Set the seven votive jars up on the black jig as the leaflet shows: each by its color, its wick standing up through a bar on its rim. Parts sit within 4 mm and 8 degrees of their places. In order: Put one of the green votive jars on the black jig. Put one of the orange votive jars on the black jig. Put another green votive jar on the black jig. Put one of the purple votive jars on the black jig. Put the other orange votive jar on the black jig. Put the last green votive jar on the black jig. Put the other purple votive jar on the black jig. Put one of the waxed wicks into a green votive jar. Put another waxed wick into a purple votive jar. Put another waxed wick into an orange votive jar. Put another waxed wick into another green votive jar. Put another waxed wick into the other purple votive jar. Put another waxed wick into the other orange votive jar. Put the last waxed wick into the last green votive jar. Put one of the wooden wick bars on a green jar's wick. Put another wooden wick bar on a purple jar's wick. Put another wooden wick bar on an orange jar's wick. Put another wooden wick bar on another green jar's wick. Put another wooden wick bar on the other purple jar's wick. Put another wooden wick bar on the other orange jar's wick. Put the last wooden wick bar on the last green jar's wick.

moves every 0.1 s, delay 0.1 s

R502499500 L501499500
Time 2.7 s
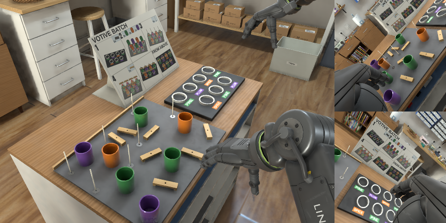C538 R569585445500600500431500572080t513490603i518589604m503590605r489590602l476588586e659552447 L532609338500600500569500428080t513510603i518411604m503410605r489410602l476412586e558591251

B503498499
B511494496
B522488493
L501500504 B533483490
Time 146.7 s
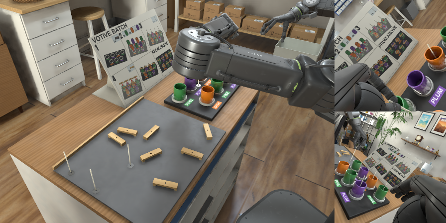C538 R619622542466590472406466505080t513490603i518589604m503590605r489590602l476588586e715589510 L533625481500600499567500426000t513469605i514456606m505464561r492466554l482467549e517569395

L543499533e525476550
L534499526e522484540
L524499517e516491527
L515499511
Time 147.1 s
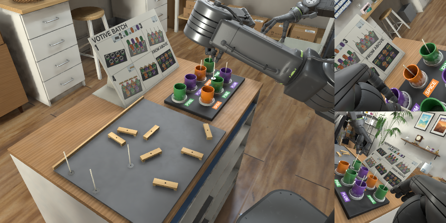C538 R619622542466590472406466505080t513490603i518589604m503590605r489590602l476588586e715589510 L548625493500600499567500426000t513469605i514456606m505464561r492466554l482467549e525560413

hold
L503499501
hold
hold
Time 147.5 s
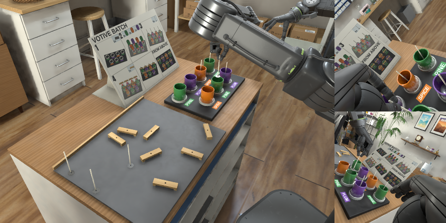C538 R619622542466590472406466505080t513490603i518589604m503590605r489590602l476588586e715589510 L552625496500600500567500426000t513469605i514456606m505464561r492466554l482467549e527559417

hold
hold
hold
L499500498
L498500498
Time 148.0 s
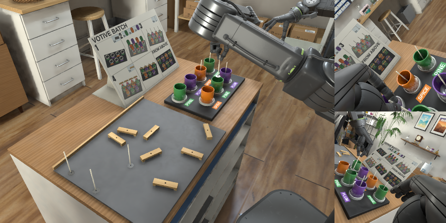C538 R619622542466590472406466505080t513490603i518589604m503590605r489590602l476588586e715589510 L552625496500600500567500426000t513469605i514456606m505464561r492466554l482467549e527559417

hold
hold
hold
L500504498
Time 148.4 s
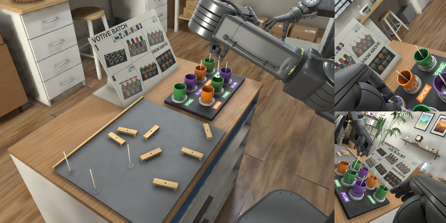C538 R619622542466590472406466505080t513490603i518589604m503590605r489590602l476588586e715589510 L552625496500600500567500426000t513469605i514456606m505464561r492466554l482467549e527559417

L501509498
L501519498
L501527499
L500531499
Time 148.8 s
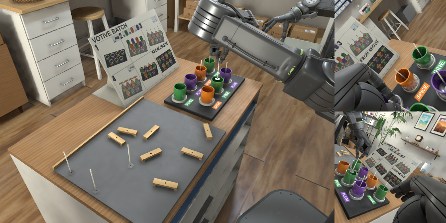C538 R619622542466590472406466505080t513490603i518589604m503590605r489590602l476588586e715589510 L552629496500600500567500426000t513469605i514456606m505464561r492466554l482467549e527561418

L500529499
L500524498e500511506
L500518498
L500513498
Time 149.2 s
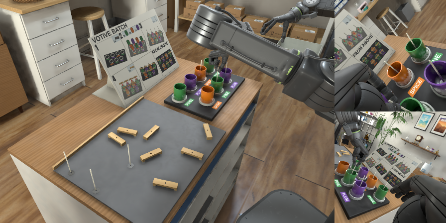C538 R619622542466590472406466505080t513490603i518589604m503590605r489590602l476588586e715589510 L552639496500600500567500426000t513469605i514456606m505464561r492466554l482467549e527566420

L500508499
hold
hold
hold
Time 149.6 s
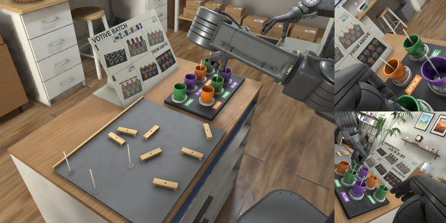C538 R619622542466590472406466505080t513490603i518589604m503590605r489590602l476588586e715589510 L552642496500600500567500426000t513469605i514456606m505464561r492466554l482467549e527568421

hold
Lt500499500i500501500
Lt500501500i500501500
Li500499500
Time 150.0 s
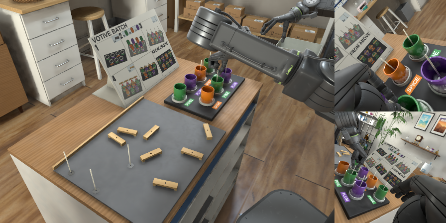C538 R619622542466590472406466505080t513490603i518589604m503590605r489590602l476588586e715589510 L552642496500600500567500426000t512469605i514455606m505464561r492466554l482467549e527568421

Lt500502500i500498500
Lt500502500i499497500
Lt500503500i499495500
Lt500507500i498487500m500500501
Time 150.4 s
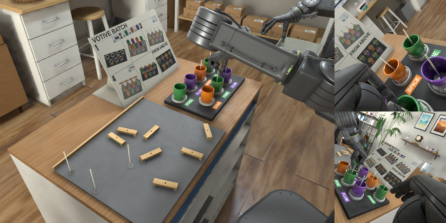C538 R619622542466590472406466505080t513490603i518589604m503590605r489590602l476588586e715589510 L552642496500600500567500426000t512471605i514457606m505464561r492466554l482467549e527568421

Lt501512500i499483500r500500501l500500501
Lt500511500i499484499
Lt500506499i500491499
hold
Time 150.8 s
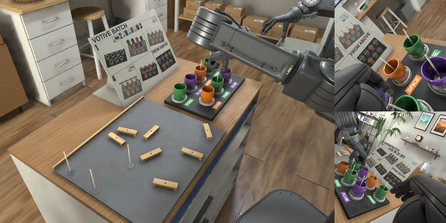C538 R619622542466590472406466505080t513490603i518589604m503590605r489590602l476588586e715589510 L552642496500600500567500426019t513483605i513439606m505464562r492466555l482467550e527568421

Lt500501500i500499500
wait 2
L500497498
L500493498
L499484498
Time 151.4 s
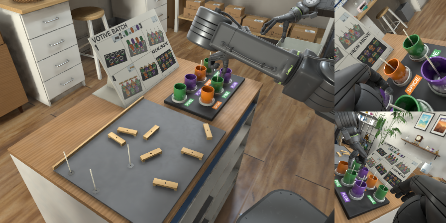C538 R619622542466590472406466505080t513490603i518589604m503590605r489590602l476588586e715589510 L552641496500600500567500426021t512484605i513437605m505464562r492466555l482467550e527568421

L499475498
L495472492
L488476482
L477482469e486490463
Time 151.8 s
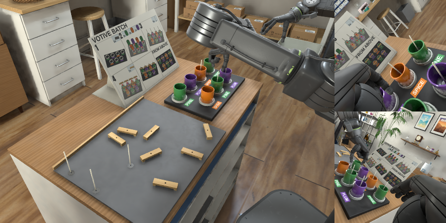C538 R619622542466590471406466505080t513490603i518589604m503590605r489590602l476588586e715589510 L551634495500600500567500426021t512484605i513437605m505464562r492466555l482467550e526565419

L467487457e481494449
L461491449e480499438
L459494444e481505430
L457496442e486511427
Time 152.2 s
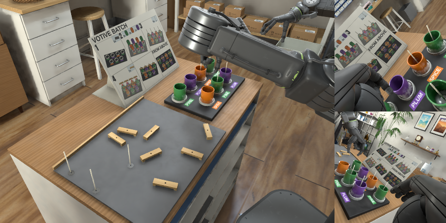C538 R619622542466590471406466505080t513490603i518589604m503590605r489590602l476588586e715589510 L540629481500600500567501426021t512484605i513437605m505464562r492466555l482467550e520562403

L457497442e491515424
L457498442
L457499442e502532424
L457500442
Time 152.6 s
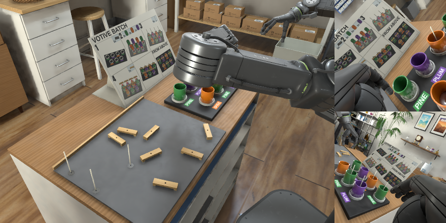C538 R619622542466590471406466505080t513490603i518589604m503590605r489590602l476588586e715589510 L526628462500600501567501426021t512484605i513437605m505464562r492466555l482467550e516567377

L457501442
L457501442
L457501442
L457501443
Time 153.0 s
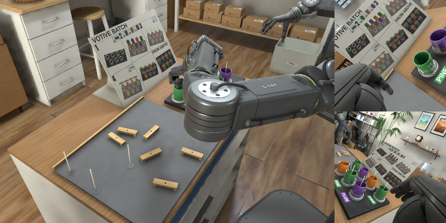C538 R619622542466590472406466505080t513490603i518589604m503590605r489590602l476588586e715589510 L511629443500600500567500426021t512484605i513437605m505464562r492466555l482467550e520580352

L457502443
L458503443
L458503442e528530470
L458504442
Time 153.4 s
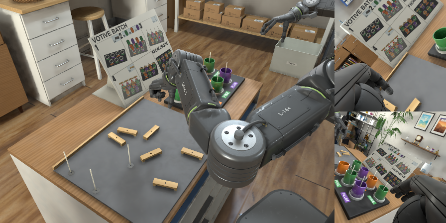C538 R619622542466590472406466505080t513490603i518589604m503590605r489590602l476588586e715589511 L496629424500600500567500426021t512484605i513437605m505464562r492466555l482467550e530591335

L458505443
L458508444
L460509447e514512490
L465511453
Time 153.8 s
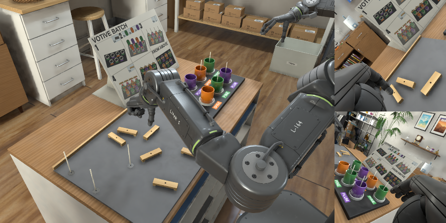C538 R619622542466590472406466505080t513490603i518589604m503590605r489590602l476588586e714589511 L481631405500600501567500426021t512484605i513437605m505464562r492466555l482467550e538599328

L472512462
L481512473
L489511484
L495508492
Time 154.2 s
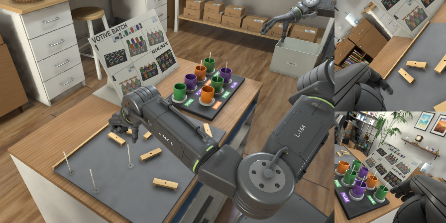C538 R619622542466590472406466505080t513490603i518589604m503590605r489590602l476588586e714589511 L472636393500600500567500426021t512484605i513437605m505464562r492466555l482467550e541601326

hold
hold
hold
hold
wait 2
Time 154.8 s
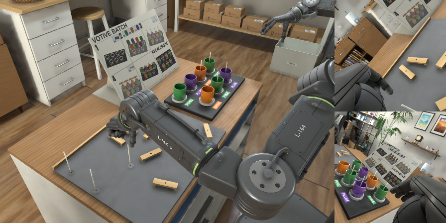C538 R619622542466590472406466505080t513490603i518589604m503590605r489590602l476588586e714589511 L471637392500600500567500426021t512484605i513437605m505464562r492466555l482467550e541601325

L502499501
hold
hold
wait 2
L501504500t500494500i500505500
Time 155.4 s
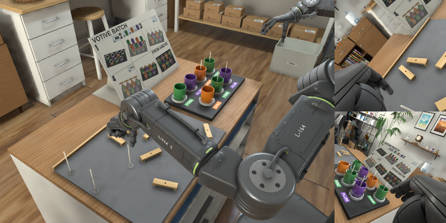C538 R619622542466590472406466505080t513490603i518589604m503590605r489590602l476588586e714589511 L471637392500600500567500426021t512484605i513437605m505464562r492466555l482467550e541601325

L501510500
L501516500t500494500i500506500
L501519499t500495500i500506500
L501517499t500498500i500502500
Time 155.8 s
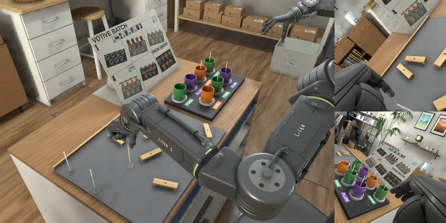C538 R619622542466590472406466505080t513490603i518589604m503590605r489590602l476588586e714589511 L471641393500600500567500426012t513478605i513443606m505464562r492466555l482467550e541601325

L501512499t500498499i500502499r500500499
L501506500t500499500i500502500r499500500
Lt500499500i500502500
Lt500499500m500500499r500500499l500500499
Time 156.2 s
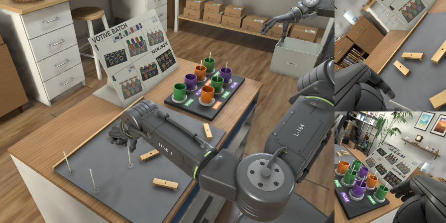C538 R619622542466590472406466505080t513490603i518589604m503590605r489590602l476588586e714589511 L471645392500600500567500426008t513476604i513446605m505464562r491466555l482467550e542601325

Lm500500501r501500500l500500501
Lm500500501l500500501
Lr500500501
hold
L500499499e500504501
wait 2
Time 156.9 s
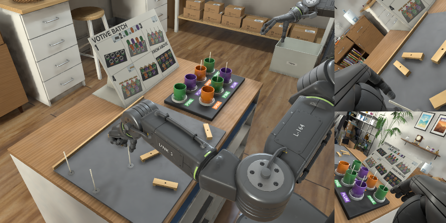C538 R619622542466590472406466505080t513490603i518589604m503590605r489590602l476588586e714589511 L471645393500600500567500426007t513475604i513447605m506464563r492466556l482467551e542601325

hold
hold
Lt500496500i501505500
hold
Lt500496500i501505500
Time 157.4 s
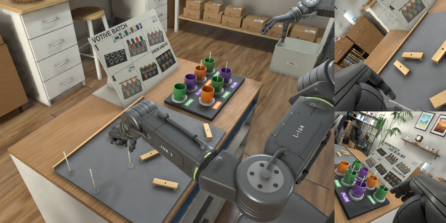C538 R619622542466590472406466505080t513490603i518589604m503590605r489590602l476588586e714589511 L471645392500600500567500426004t513473604i513449605m506464563r492466556l482467551e542602325

Lt500496500i500505500
Lt500496500i500505500
Lt499496500i500505499
hold
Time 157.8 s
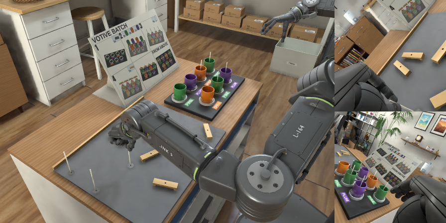C538 R619622542466590472406466505080t513490603i518589604m503590605r489590602l476588586e714589511 L471645392500600500567500426000t513469605i514455606m505464563r492466556l482467551e542602325

L501500499t500499499i500502499m500500499r500500499l500500499
Lt501499499i500501500
hold
Lm500500499l500500499
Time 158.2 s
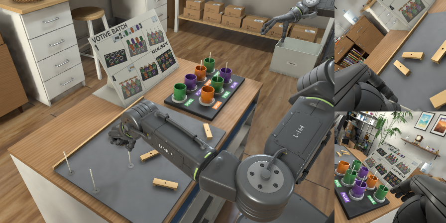C538 R619622542466590472406466505080t513490603i518589604m503590605r489590602l476588586e714589511 L471645392500600500567500426000t513469604i514455606m506464562r492466555l482467550e542602325

Lr500500499
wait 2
L501495499
L501490499
L501481500
